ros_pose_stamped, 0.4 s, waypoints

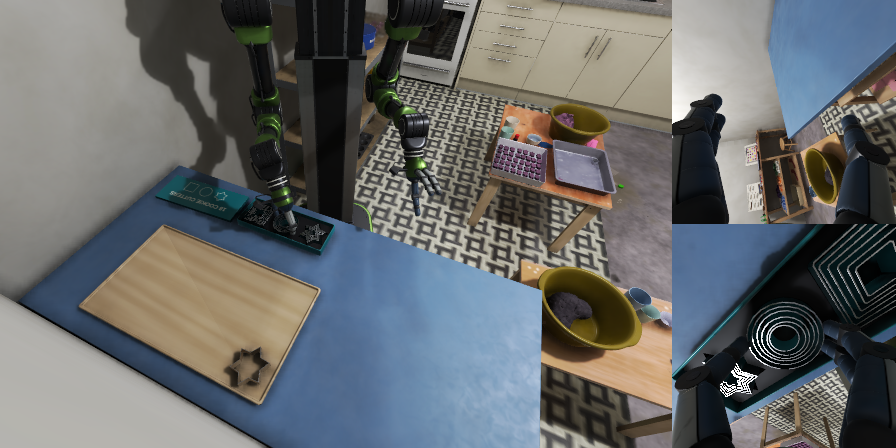R 401 -154 833, 0 1 -100, -87 -49 0, 78, tips 0 -47 146, 12 49 147, -12 48 147. L 421 274 941, 94 14 -32, -31 -5 -95, 126, tips 0 75 145, 12 -74 147, -12 -74 147. Base. Camera 1058 -22 1612, -64 3 -77, 3 100 1
right_pose: {position: {x: 0.4006, y: -0.1539, z: 0.8329}, orientation: {x: -0.863, y: 0.505, z: 0.001, w: 0.004}}
right_gripper: {position: 0.0784}
right_thumb: {thumb_x: 0.0000, thumb_y: -0.0470, thumb_z: 0.1456}
right_index: {index_x: 0.0115, index_y: 0.0489, index_z: 0.1470}
right_middle: {middle_x: -0.0115, middle_y: 0.0482, middle_z: 0.1468}
left_pose: {position: {x: 0.4215, y: 0.2739, z: 0.9409}, orientation: {x: -0.615, y: 0.530, z: -0.381, w: 0.443}}
left_gripper: {position: 0.1261}
left_thumb: {thumb_x: 0.0000, thumb_y: 0.0752, thumb_z: 0.1454}
left_index: {index_x: 0.0115, index_y: -0.0741, index_z: 0.1465}
left_middle: {middle_x: -0.0115, middle_y: -0.0741, middle_z: 0.1465}
base: {forward: 0.0000, left: 0.0000, turn_left: 0.000}

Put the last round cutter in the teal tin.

right_pose: {position: {x: 0.4005, y: -0.1538, z: 0.8324}, orientation: {x: -0.863, y: 0.505, z: 0.001, w: 0.004}}
right_gripper: {position: 0.0812}
right_thumb: {thumb_x: 0.0000, thumb_y: -0.0491, thumb_z: 0.1456}
right_index: {index_x: 0.0115, index_y: 0.0509, index_z: 0.1470}
right_middle: {middle_x: -0.0115, middle_y: 0.0503, middle_z: 0.1468}
left_pose: {position: {x: 0.4214, y: 0.2740, z: 0.9409}, orientation: {x: -0.615, y: 0.530, z: -0.381, w: 0.443}}
base: {forward: 0.0000, left: 0.0001, turn_left: 0.000}
